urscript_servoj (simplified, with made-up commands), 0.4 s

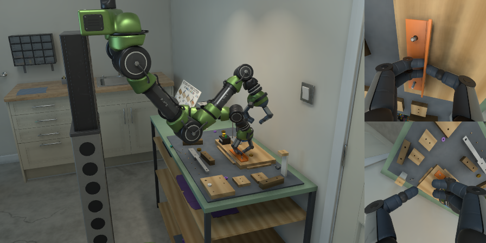R joints -10 30 104 -29 -104 -138, 627 -165 281, 3 8 -100, -72 70 4, 24, tips 0 -21 130, 12 20 130, -12 20 131. L joints -21 30 61 -13 -63 -155, 646 15 41, -15 0 -99, 99 1 -15, 0, tips 0 8 129, 12 -8 130, -12 -8 130. Torso joints 705. Base. Camera -30 -1375 778, 24 91 -34, 96 -26 -3
right: servoj([-0.1780, 0.5192, 1.8090, -0.5018, -1.8170, -2.4137])
right: rq_move(206)
right: set_thumb([0.000, -0.021, 0.130])
right: set_index([0.012, 0.020, 0.130])
right: set_middle([-0.012, 0.020, 0.131])
left: servoj([-0.3727, 0.5320, 1.0656, -0.2213, -1.0939, -2.7081])
left: rq_move(255)
left: set_thumb([0.000, 0.008, 0.129])
left: set_index([0.012, -0.008, 0.130])
left: set_middle([-0.012, -0.008, 0.130])
set_torso([0.705])
set_base([0.000, 0.000, 0.0000])

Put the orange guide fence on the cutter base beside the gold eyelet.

right: rq_move(193)
right: set_thumb([0.000, -0.027, 0.136])
right: set_index([0.012, 0.026, 0.136])
right: set_middle([-0.012, 0.026, 0.136])
left: servoj([-0.3743, 0.5328, 1.0593, -0.2230, -1.0880, -2.7045])
left: set_thumb([0.000, 0.000, 0.124])
left: set_index([0.012, 0.001, 0.124])
left: set_middle([-0.012, 0.002, 0.123])
set_base([0.000, 0.000, -0.0001])
